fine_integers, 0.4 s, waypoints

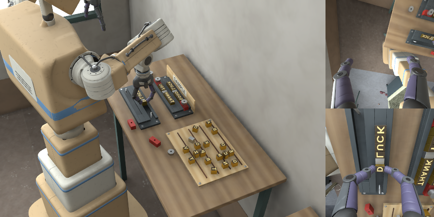R 351 -58 34, 0 0 -100, 96 -28 0, 16, tips 0 -17 145, 0 16 146. L 347 300 275, 0 0 -100, 0 -100 0, 126, tips 0 75 146, 0 -74 147. Base. Camera -433 -1168 1239, 46 57 -68, 78 -63 0
35112,-5783,3432,-25148,-18812,12,1637,0,-1655,14505,0,1642,14570,34664,30002,27527,31404,6,-31,12610,0,7455,14602,0,-7402,14656,0,0,0

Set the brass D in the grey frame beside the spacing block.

35197,-5552,3009,-25135,-18798,-27,148,0,-450,14041,0,-237,13804,34661,29988,27532,31420,6,-27,12610,0,7455,14602,0,-7402,14657,12,-7,-2
